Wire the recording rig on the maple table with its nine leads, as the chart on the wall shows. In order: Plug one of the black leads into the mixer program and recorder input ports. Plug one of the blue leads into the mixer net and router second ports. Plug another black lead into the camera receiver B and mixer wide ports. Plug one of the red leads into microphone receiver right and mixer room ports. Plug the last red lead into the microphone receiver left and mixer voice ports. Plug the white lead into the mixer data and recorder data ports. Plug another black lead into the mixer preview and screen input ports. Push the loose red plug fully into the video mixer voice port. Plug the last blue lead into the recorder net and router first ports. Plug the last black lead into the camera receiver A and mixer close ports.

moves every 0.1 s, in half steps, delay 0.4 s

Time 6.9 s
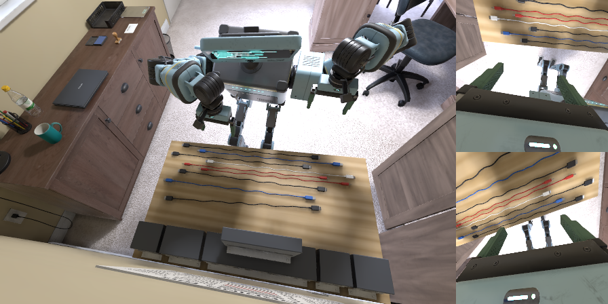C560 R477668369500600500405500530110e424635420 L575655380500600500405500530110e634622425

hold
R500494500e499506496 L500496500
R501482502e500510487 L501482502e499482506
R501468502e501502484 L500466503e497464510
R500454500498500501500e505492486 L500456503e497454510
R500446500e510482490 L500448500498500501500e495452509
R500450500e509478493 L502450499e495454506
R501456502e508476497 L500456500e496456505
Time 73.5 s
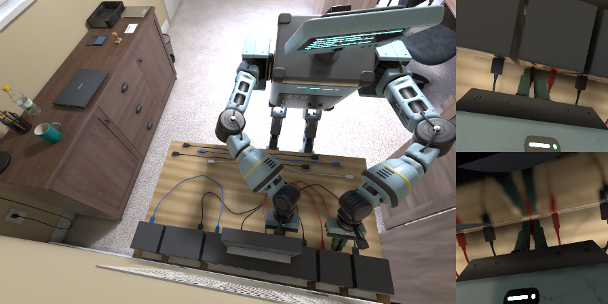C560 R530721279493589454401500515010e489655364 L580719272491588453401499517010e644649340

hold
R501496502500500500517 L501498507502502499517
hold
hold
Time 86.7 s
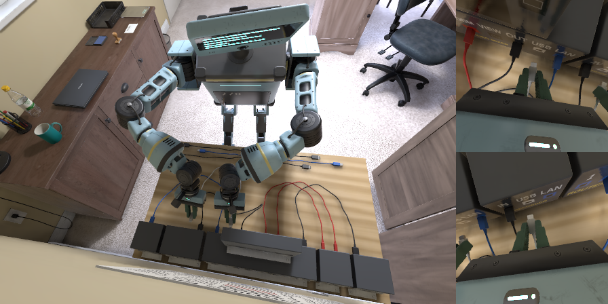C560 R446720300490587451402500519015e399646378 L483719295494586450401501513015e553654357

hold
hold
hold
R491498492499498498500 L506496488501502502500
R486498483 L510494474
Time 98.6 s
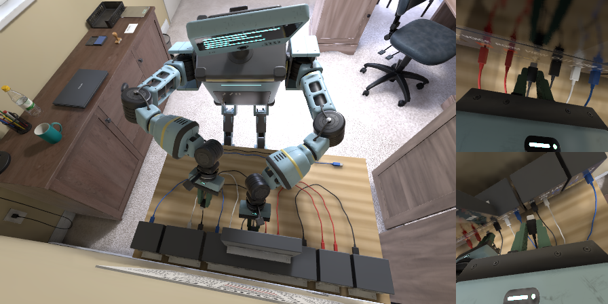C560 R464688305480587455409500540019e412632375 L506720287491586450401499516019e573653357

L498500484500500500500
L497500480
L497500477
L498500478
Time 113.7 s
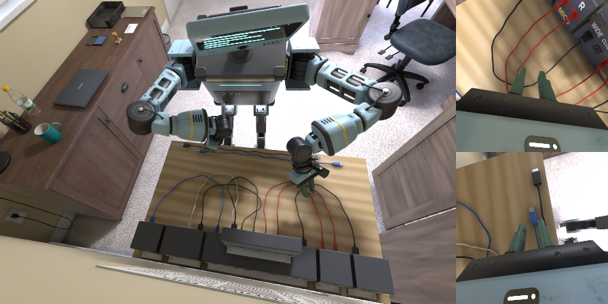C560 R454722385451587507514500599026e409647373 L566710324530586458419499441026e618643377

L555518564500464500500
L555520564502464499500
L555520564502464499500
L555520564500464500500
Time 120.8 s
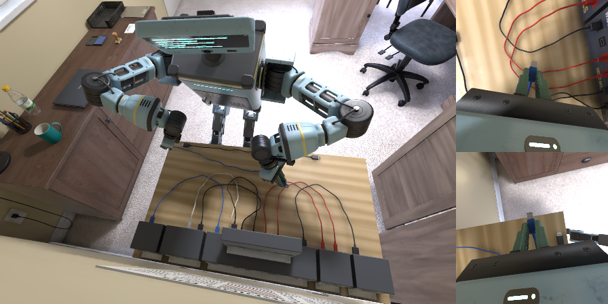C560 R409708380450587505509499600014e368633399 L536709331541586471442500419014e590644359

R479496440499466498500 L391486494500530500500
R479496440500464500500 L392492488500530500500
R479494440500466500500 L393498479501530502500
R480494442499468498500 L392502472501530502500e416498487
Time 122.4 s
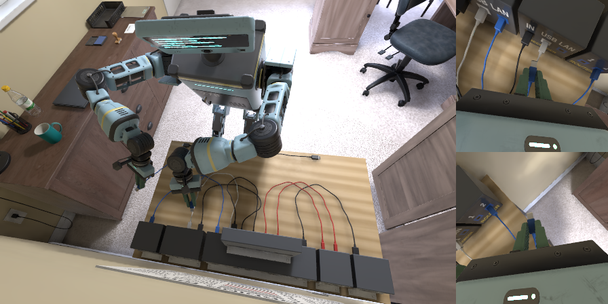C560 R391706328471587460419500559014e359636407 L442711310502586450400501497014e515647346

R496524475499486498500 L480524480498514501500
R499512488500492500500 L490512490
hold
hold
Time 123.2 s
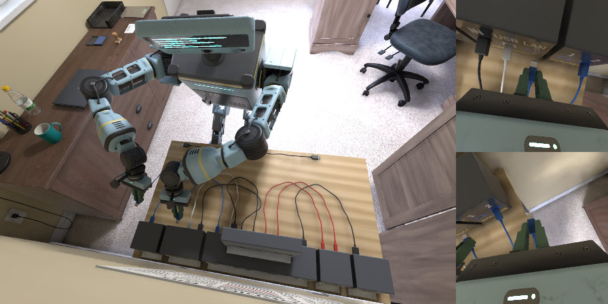C560 R389714318480586454408500540014e359642405 L430720303491586450401500516014e508655348

hold
L502500499
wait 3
L504500489502502499500
L506498478
L504500479
L499500486
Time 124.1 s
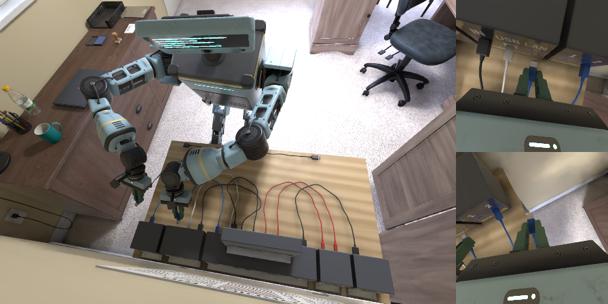C560 R389714318480586454408500540014e359642405 L431720303492586450401500516014e508655348

L497500487
L496498485
L498500484
L497500480
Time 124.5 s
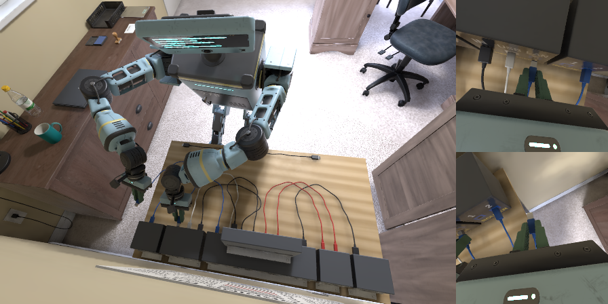C560 R389714318480587454408500540014e359642405 L432720299492586450401500517014e508655348

L497502477
L498502474
hold
hold
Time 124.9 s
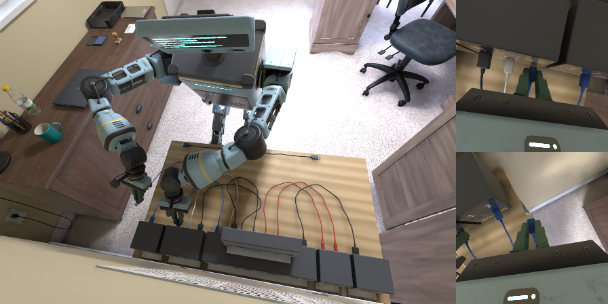C560 R389713318480586454408500540014e359642405 L431720296492587451401500517014e506656349

L501502494
L501502504
hold
L501500504
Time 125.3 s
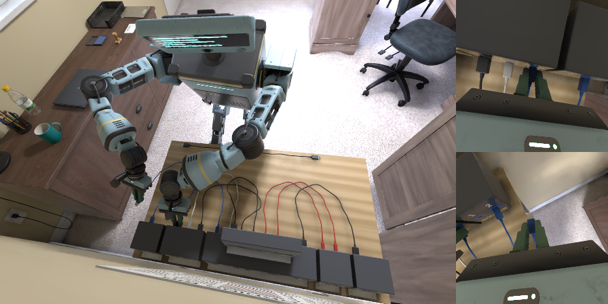C560 R389713318480586454408500540014e359642405 L431720295492587452401500517014e505657349

hold
hold
L501500504502500499510
L501500504502500499509
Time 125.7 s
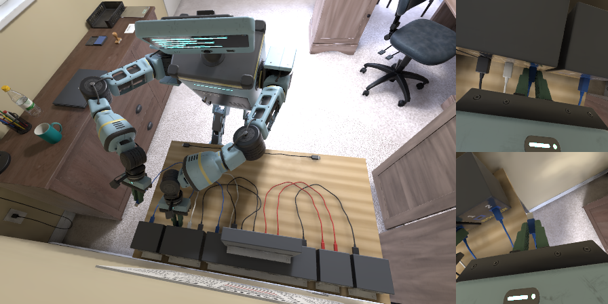C560 R389714318480587454408500540014e359642404 L431720295491586450401500517014e506656348

hold
hold
L501498502
R504500499500498500500 L502484509
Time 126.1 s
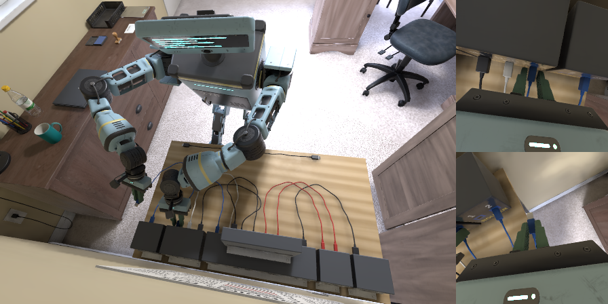C560 R389714318480587454408500540014e359642405 L431720295492586450401500517024e506656349

R512500496500496500500 L505468519
R533500490500492500500 L525458532500492503500
R553500484500488500500e526496475 L552458541501484502500
R574500478500482500500e535496467 L579470540500476500500
R583500473500478500500e542498462 L598486538500470500500
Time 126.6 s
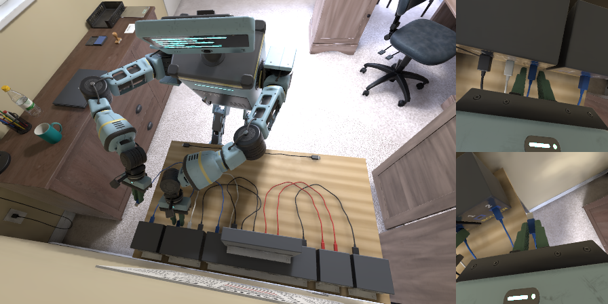C560 R389714318480587454408500540014e359642405 L431719296492587451401501517023e507655348

R586504474500478500500 L606496539502468499500
R579506471500480500500 L605496537502466499500
R558518473500486500500 L590498531502470499500
R530526474499492498500 L571500526502476499500
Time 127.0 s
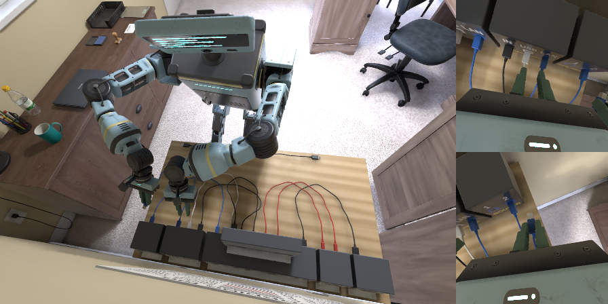C560 R400713314485586452405500531014e365641399 L442710304496586450400499506023e518647345

R510530477 L552500518502484499500
R501526482500498500500 L534500511500488500500
R498516491 L518500506
hold
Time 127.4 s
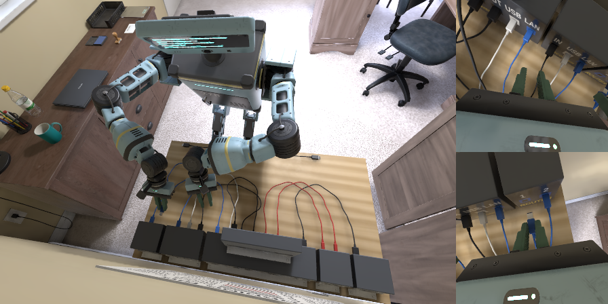C560 R417716308491587451401500517014e374644392 L464709312508586450401499483023e534644343

hold
hold
hold
hold
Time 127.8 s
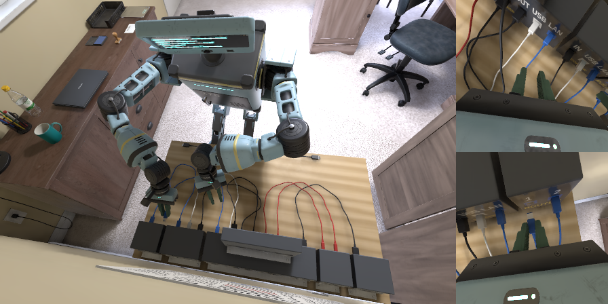C560 R418721304493587451401500515014e377648389 L472709314512586451403499474023e540643343

hold
L498502501
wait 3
R494500489
R487502480499500498500
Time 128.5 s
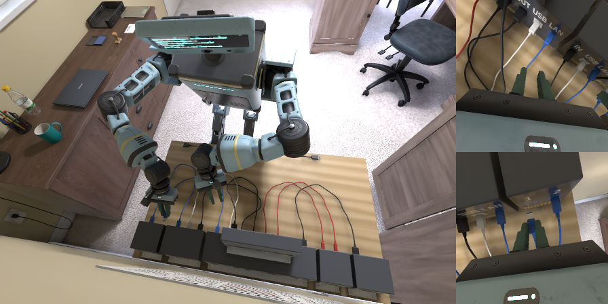C560 R418721304493587451401500515014e377648389 L472709315513587452403499474023e540643343

R490502480
R495500484
R499498486
R499498486
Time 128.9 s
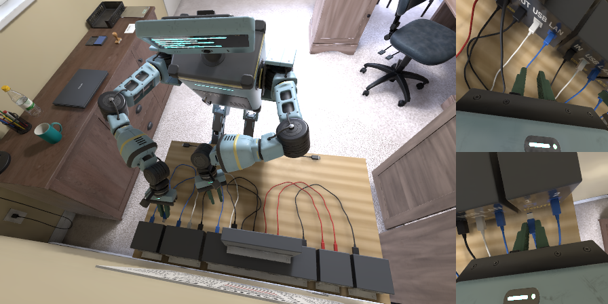C560 R417721302493587450401501515014e378649389 L472709315513587451403499474023e540643343

R499500483
R497500480
R497500477
R495500474
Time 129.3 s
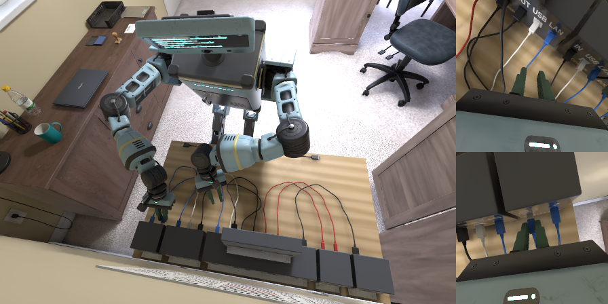C560 R416721299493587450401501515014e379650388 L472709315513587451403499474023e540643343

R497500477
R498500484
R499500493
R500500503
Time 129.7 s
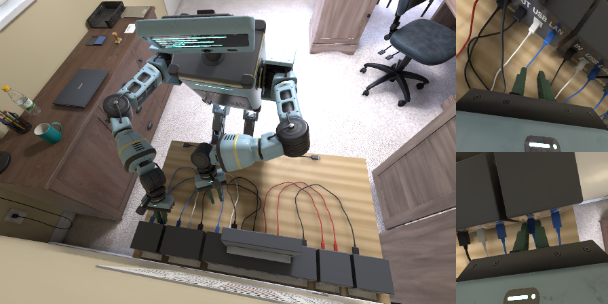C560 R415721297493587451401501515014e381651387 L472709315513586451403499474023e539643343

R501500504
hold
hold
R502500503500500500517
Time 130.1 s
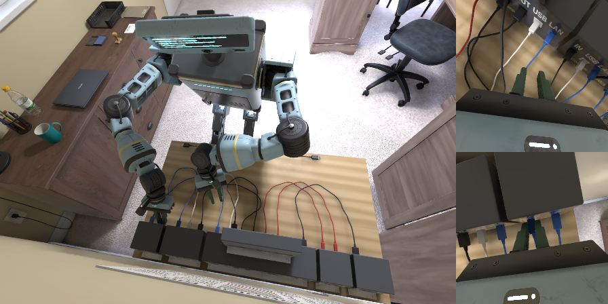C560 R415721297493587451401501515014e382651387 L472709315513587451403499474023e540643343

hold
hold
hold
R500494503 L501498507500496500508
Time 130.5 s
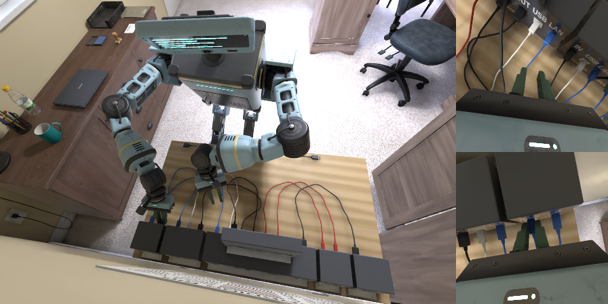C560 R416721297493586450401501515022e381651387 L472709315513587451403499474023e540643343

R500480510 L502494519499490498500
R498466524500502500500 L501490534499482498500
R494458541500508500500 L502488552500472500500e478488502
R483460553500518500500 L503488556500470500500
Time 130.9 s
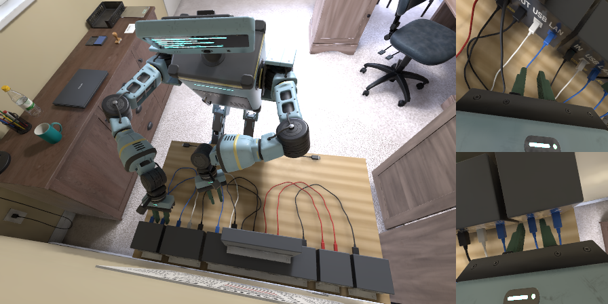C560 R416721297493586450401501515031e381650387 L472709315513587452404499473023e540643343

R469470562502526499500e464460528 L502488552502472499500
R462482565502530499500 L503490546502476499500
R462488565501534502500 L502492542500478500500
R462494565501534502500 L502492539500480500500
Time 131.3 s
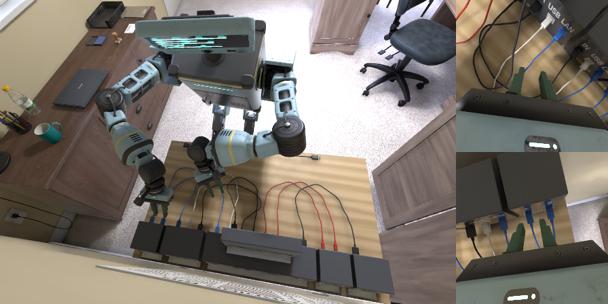C560 R415713304491586450402501519031e376645390 L472707324521586454409500458031e536642343

R462490562500532500500e484490515 L503490536500480500500e481476508
R462490562502534499500e475484527 L501492534500480500500e476460511
R461490563502534499500 L500490536500482500500e477460513
R461490563501532502500 L501490537500482500500e480472510
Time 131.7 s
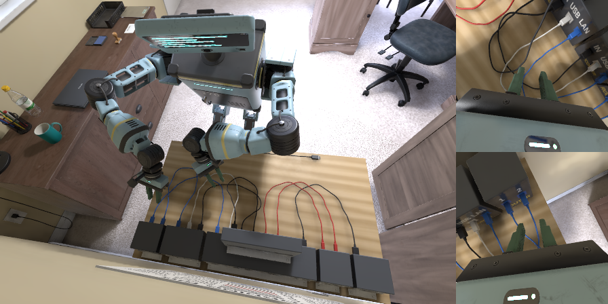C560 R407709318479586454409501542031e369638397 L473705334529586459418500442031e532640343

R464494564501532502500 L503492536502480499500e485484507
R469494555500530500500 L502494532502482499500e486490505
R475496542502524499500 L501494524500488500500e489488506
R482496526503514500500 L499496516500492500500e492484506
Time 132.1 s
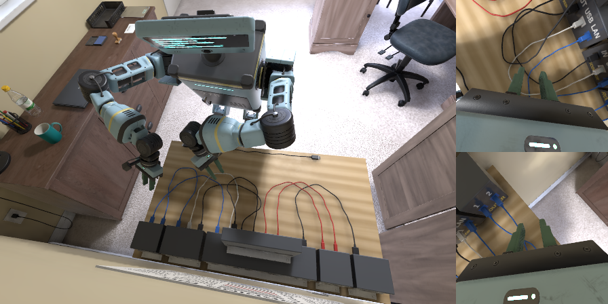C560 R397707334468586462425501566031e361634405 L474703343535586464429500430031e526632346

Le497494502
R500502503
hold
hold
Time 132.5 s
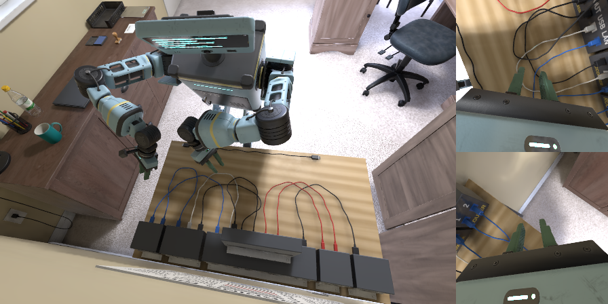C560 R392706343462587468437501578031e358633409 L474702348539586468436500423031e524631347

hold
hold
B500502500
B499505500
L503500500 B498507499
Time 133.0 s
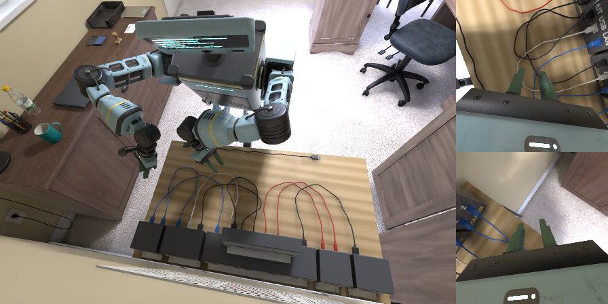C560 R392706344461587469438500578031e358633409 L474701348539586468437500422031e523630347

B497510499
B497514499
B496517498
B496519498
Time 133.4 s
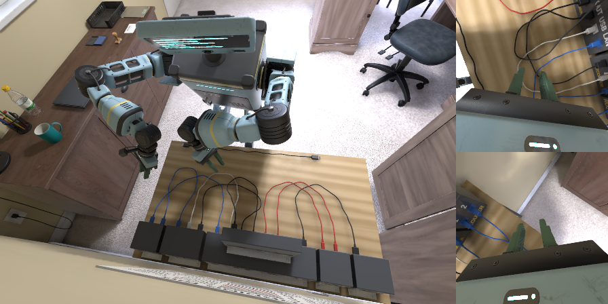C560 R393706344461587469438500578031e359633409 L476702348539586468437500422031e525630347

B495521498
B494524497
B494527497
B494529497
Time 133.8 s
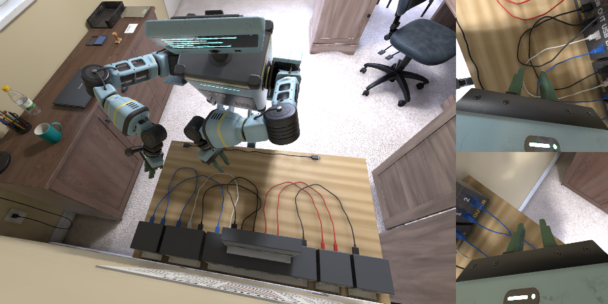C560 R399706344461587469438500578031e364633410 L481702348539586468437500423031e530630347

B493530497
B493532496
B492534496
B492535496
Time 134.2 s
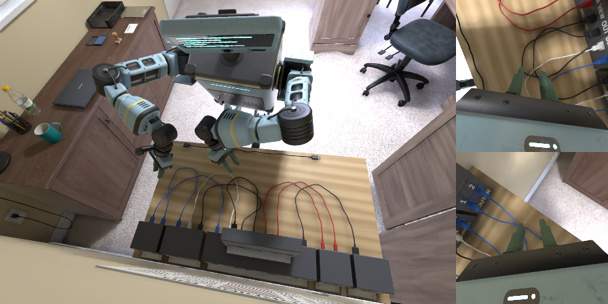C560 R409706344461587469439500579031e375633410 L492701347539586468436500423031e540630346

B492536496
B491538496
B491538496
B491538496
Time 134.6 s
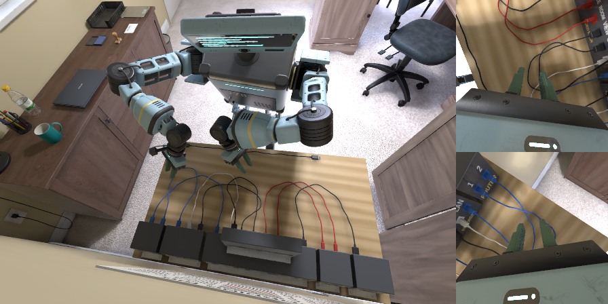C560 R425706344460587470440500580031e393633410 L507701346538586467435500424031e557630344

B491539496
B491539496
B492538496
B492537496
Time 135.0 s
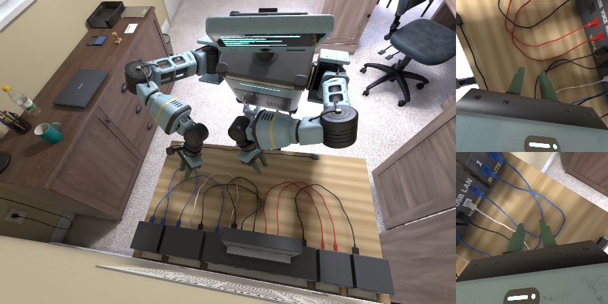C560 R439706343460587470440500580031e405633410 L521701345538586467434500425031e568630342

B492537496
B492536496
B492535496
B492533496
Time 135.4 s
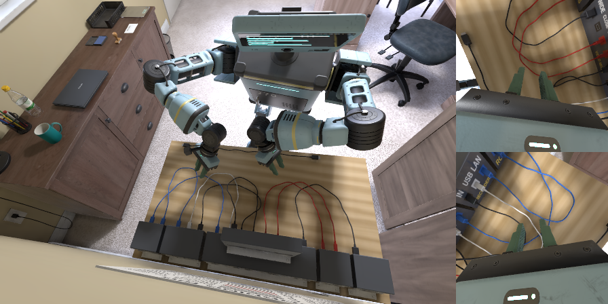C560 R457706343460587471442500581031e426633410 L539701343538586466433500426031e588630339

B492531497
B493529497
B494527497
B494525497
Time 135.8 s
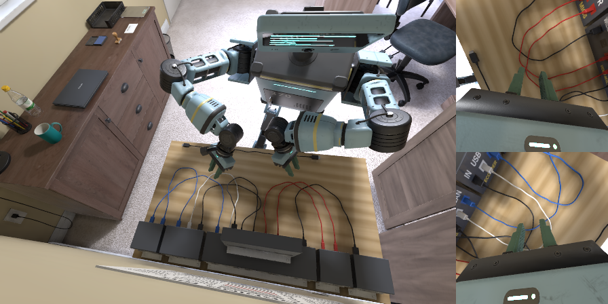C560 R470706342459587471443500582031e438633409 L552701341537586466432500426031e599630337

B495523498
B496521498
B496518498
R499500498 B496514498
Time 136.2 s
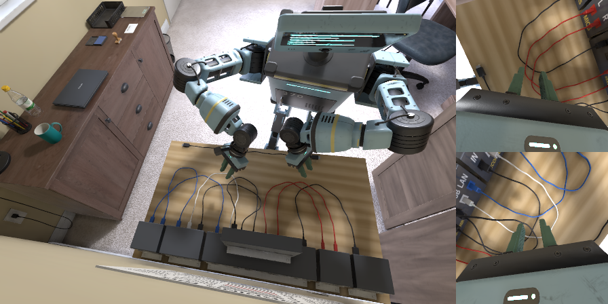C560 R482706341459587472443500582031e451633409 L564701339537586466432500427031e612630335

B497511499
B498509499
B499506499
hold
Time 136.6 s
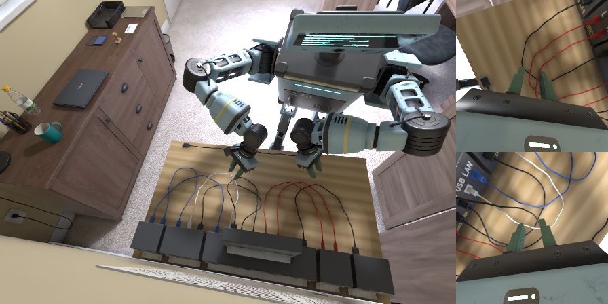C560 R490706340459587472444500583031e460633408 L572702338537586465431500428031e621630334

hold
hold
hold
hold
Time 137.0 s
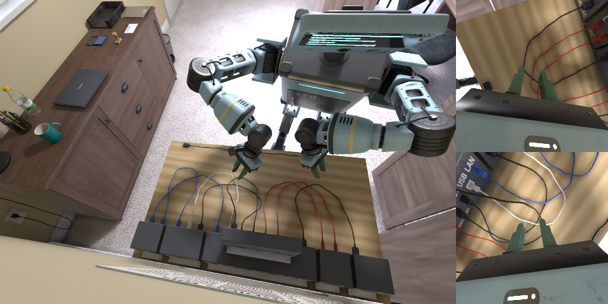C560 R493705340459587472444500583031e464633408 L576702338536586465431500428031e624630333

hold
hold
R482504516500506500500 L500506510500496500500
R463510534500512500500 L502512522500490500500
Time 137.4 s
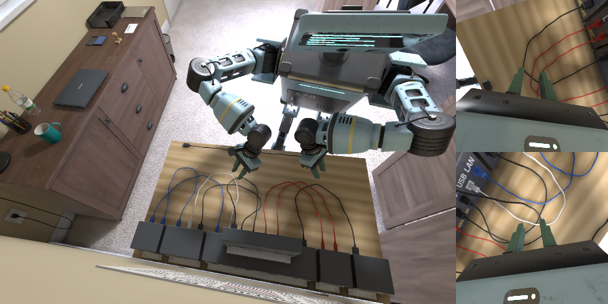C560 R493706340459587472444500583031e464633408 L575701338537586465431500428031e624630333

R442516550500520500500 L503518533500484500500
R427520562500526500500 L504522540500478500500
R420522570500528500500 L504526545500476500500
R421522571500528500500e464512571 L504526548500476500500
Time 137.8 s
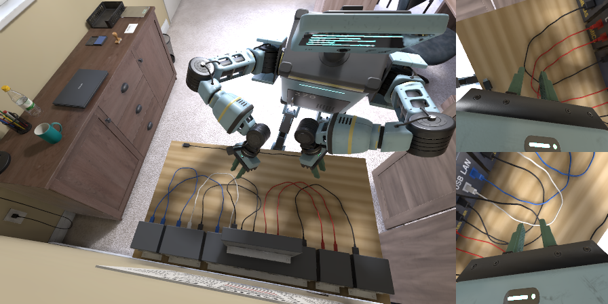C560 R490706343458587473447500585031e463633409 L576702339537586466433500426031e624630333

R423522570500528500500 L503526546500478500500
R422522569500528500500e469532575 L504526545500478500500
R423524570501526502500e470546579 L504526545500478500500
R421522571501526502500e479538577 L503526546500478500500
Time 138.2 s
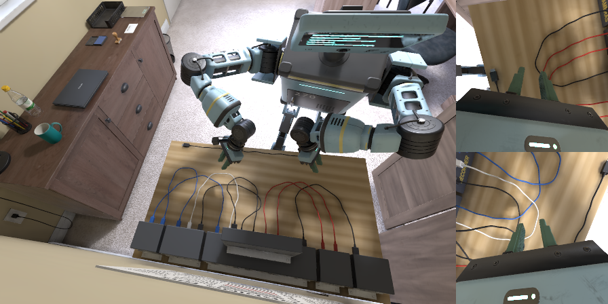C560 R474711357454587482464501593031e455637422 L576708348542586473446500416031e620633333

R420522570500528500500e486528574 L503526546501476502500
R422522569500528500500e489530574 L504526545501476502500
R424520569500528500500e492532572 L504524545500478500500
R426522568500528500500e502530567 L503524543500478500500
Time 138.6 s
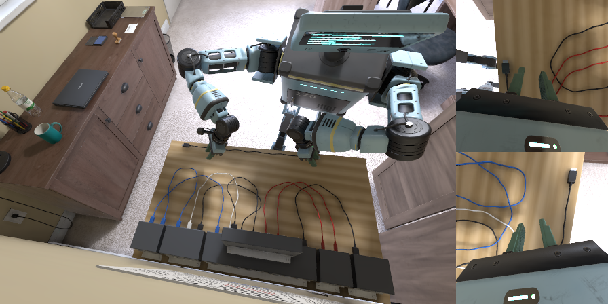C560 R457716373451587492484500599031e448643439 L577713358546586480461500408031e615637334

R439518555500522500500 L503520536500482500500
R458512540501514502500 L501514527500488500500
R478504520501508502500 L500508513500494500500
R494502505
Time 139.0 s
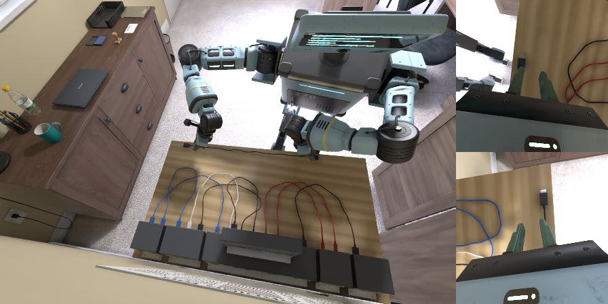C560 R437721390451587504508501600031e446652460 L579719370549586490480500402031e610643335

hold
L500500500
R498500501500500500494 L503502500
R491506502 L510508500
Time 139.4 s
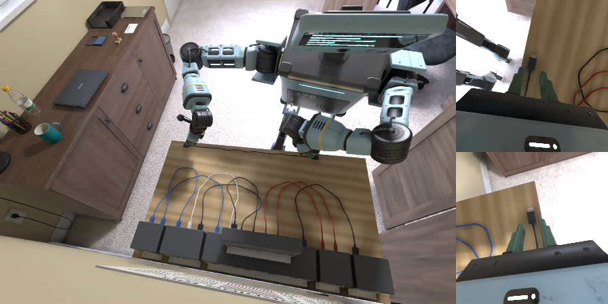C560 R432723396451587508516500599031e446654465 L579721373550586492486499401031e609645335

R484514502 L519518498
R480524503 L526526498501500502500
R478528502 L527528499e517510492
R483524501 L519526498e509510495
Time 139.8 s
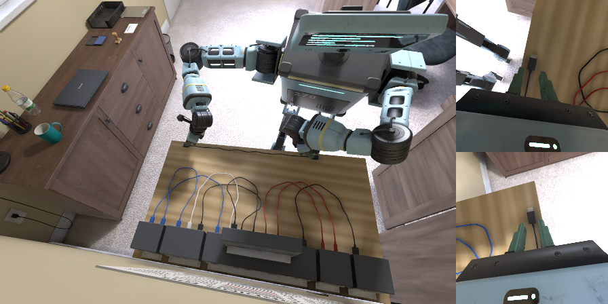C560 R431723396451587508516500599025e446654464 L580722373550586492486500401031e609645335

R491522502 L510524500e502510499
R494520502 L507520499e499508498
R497512500 L503514498e496506501
R498508501 Le502508499
